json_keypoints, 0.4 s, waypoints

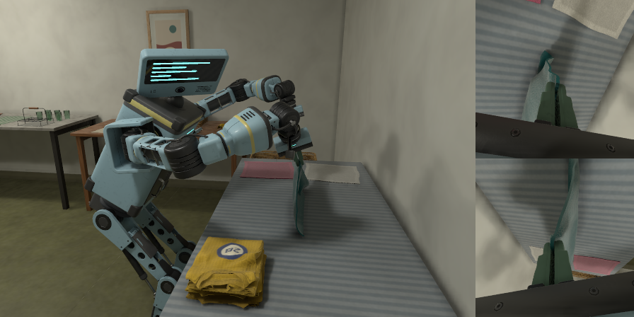R 631 -228 1050, 25 52 -82, -94 -9 -34, 3. L 621 206 1049, 29 0 -96, 96 1 29, 3. Base. Camera 609 -1327 1388, -16 94 -29, 99 16 -1
{"right": {"points": [601.7, -290.6, 1147.9, 642.1, -226.8, 1054.0, 620.8, -228.8, 1046.2]}, "left": {"points": [586.7, 205.6, 1163.6, 631.8, 205.7, 1051.8, 609.9, 205.5, 1045.3]}, "base": [0.0, 0.0, 0.000]}

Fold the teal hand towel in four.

{"right": {"points": [573.8, -292.3, 1128.8, 606.1, -228.2, 1032.1, 587.0, -230.3, 1026.5]}, "left": {"points": [563.0, 204.6, 1145.3, 598.8, 205.4, 1030.3, 579.2, 205.3, 1026.0]}, "base": [-0.1, 0.1, -0.001]}
